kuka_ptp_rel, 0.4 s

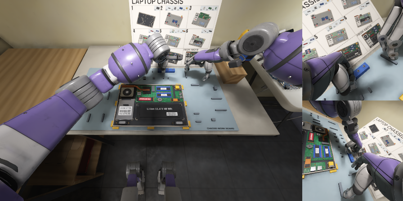R joints 101 65 -73 108 83 -53 -4, 531 -210 70, 0 0 -100, 71 70 0, 75, tips 15 1 124, 23 91 126, 6 91 126, -10 40 66. L joints 90 8 -63 80 28 -75 52, 614 -73 16, -2 -9 -100, -98 18 0, 0, tips 18 -36 106, 19 -54 108, 6 -44 64, -10 -42 57. Torso joints 318. Base. Head 0 60. Camera 182 0 422, 50 0 -87, 0 -100 0

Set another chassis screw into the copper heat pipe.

R: GRIP(75.4)
L: PTP_REL {A1 0.56, A2 0.63, A3 0.71, A4 2.35, A5 0.62, A6 -2.24, A7 0.19}
L: SET_middle({middle_x 0.0, middle_y -1.0, middle_z -0.5})
L: SET_ring({ring_x 0.0, ring_y -1.0, ring_z -1.0})
